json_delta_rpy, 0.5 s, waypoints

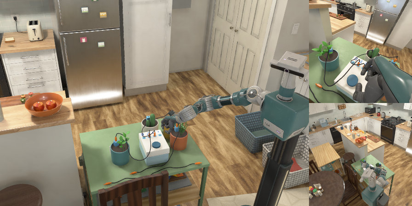R 546 -398 264, 42 -3 -91, -9 -100 0, 12, tips 17 28 107, 17 66 108, 6 43 74, -10 40 66, -22 39 59. Base. Camera 1345 790 1374, -44 -72 -54, -86 51 2

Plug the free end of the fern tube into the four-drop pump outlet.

{"arm": {"position": {"x": -5.0, "y": -10.2, "z": -0.9}, "rotation": {"roll": 0.4, "pitch": -0.2, "yaw": -0.1}, "thumb": {"thumb_x": 0.0, "thumb_y": 0.1, "thumb_z": 0.0}, "index": {"index_x": 0.4, "index_y": -0.2, "index_z": -0.1}, "middle": {"middle_x": 0.0, "middle_y": 0.1, "middle_z": 0.2}, "ring": {"ring_x": 0.0, "ring_y": 0.0, "ring_z": 0.1}, "little": {"little_x": 0.1, "little_y": 0.0, "little_z": 0.1}}, "base": {"forward": 30.3, "left": 36.3, "turn_left": -1.7}}
